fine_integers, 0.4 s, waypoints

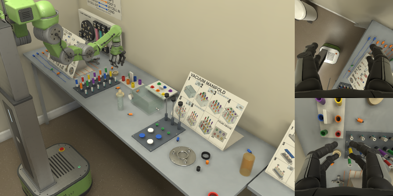R 601 -81 142, 0 0 -100, -100 -3 0, 28, tips 18 -22 146, 18 22 147, -18 22 147, -18 -22 147. L 123 686 285, 0 -1 -100, 95 32 0, 126, tips 18 74 147, 18 -74 147, -18 -74 147, -18 74 147. Base. Camera -563 -1633 1204, 56 60 -58, 73 -68 0
60148,-8124,14177,22510,-21906,76,2787,1842,-2217,14642,1842,2169,14678,-1842,2169,14678,-1842,-2171,14678,12315,68613,28478,18268,25530,-86,12610,1843,7400,14657,1842,-7406,14654,-1842,-7407,14654,-1842,7408,14654,0,0,0

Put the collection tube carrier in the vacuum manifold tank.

60169,-8069,14093,22516,-21905,69,2854,1842,-2214,14646,1842,2203,14687,-1842,2203,14687,-1842,-2204,14687,12265,68605,28488,18276,25551,-104,12610,1843,7402,14656,1842,-7410,14652,-1842,-7410,14652,-1842,7410,14652,6719,-747,-738
